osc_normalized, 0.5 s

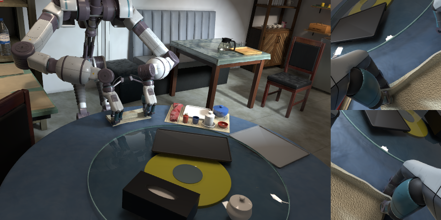R 708 -91 26, -22 -2 -98, 97 9 -22, 0, tips 22 50 152, 30 70 154, 6 67 152. L 694 113 29, -21 -1 -98, -98 -4 21, 0, tips 20 -45 154, 27 -63 155, 6 -61 155. Base. Camera 2048 -608 794, -76 48 -43, 49 86 9

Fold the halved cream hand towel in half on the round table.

[0.035, 0.006, -0.001, 0.013, -0.176, 0.008, 0.72, -0.014, -0.158, 0.042, 0.003, 0.109, 0.033, 0.000, 0.058, 0.017, 0.040, 0.000, -0.003, 0.004, -0.182, -0.005, 0.99, -0.013, 0.120, 0.044, 0.011, -0.136, 0.033, -0.003, -0.077, 0.014, 0.000, 0.000, 0.000]
